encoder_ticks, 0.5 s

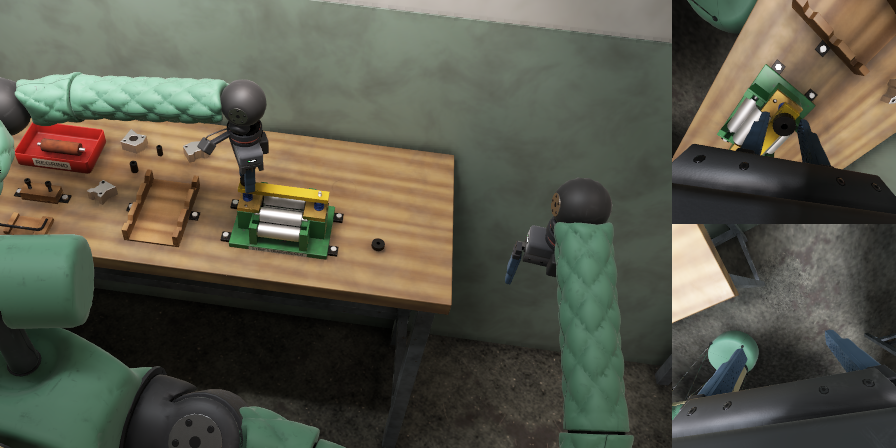R joints -59 84 85 109 96 -116 14, 510 -714 235, 0 0 -100, 0 -100 0, 110. L joints 94 20 -81 105 96 -99 -152, 676 -97 148, 0 0 -100, 84 55 0, 40. Torso joints 551. Base. Camera -305 -482 1228, 64 12 -76, 25 -97 6
1377,3008,3019,3283,3136,733,2211,110,3115,2279,1125,3239,3137,924,322,40,551,0,0,2048

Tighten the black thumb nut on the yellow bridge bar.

1379,3011,3022,3281,3137,729,2211,110,3130,2281,1112,3238,3148,938,595,40,547,0,0,2048
